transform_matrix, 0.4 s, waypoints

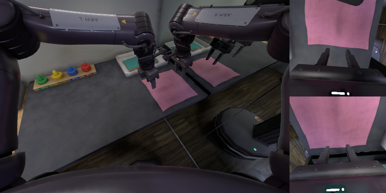R 615 -202 95, 10 -19 -98, 89 46 0, 46. L 528 -33 95, 10 -18 -98, -89 -46 0, 46. Base. Head 0 52. Camera 132 -1 492, 61 0 -79, 0 -100 0
right matrix: -0.452 0.887 0.100 0.615 0.867 0.463 -0.185 -0.202 -0.210 0.003 -0.978 0.095; gripper: 0.046
left matrix: 0.445 -0.890 0.095 0.528 -0.872 -0.455 -0.182 -0.033 0.206 -0.002 -0.979 0.095; gripper: 0.046
base: 0.000 0.000 0.000
head: 0.001 0.909

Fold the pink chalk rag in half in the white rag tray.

right matrix: -0.445 0.890 0.096 0.627 0.871 0.455 -0.185 -0.229 -0.209 0.002 -0.978 0.024
left matrix: 0.445 -0.890 0.094 0.540 -0.871 -0.455 -0.183 -0.061 0.206 0.000 -0.979 0.025
head: -0.001 0.908
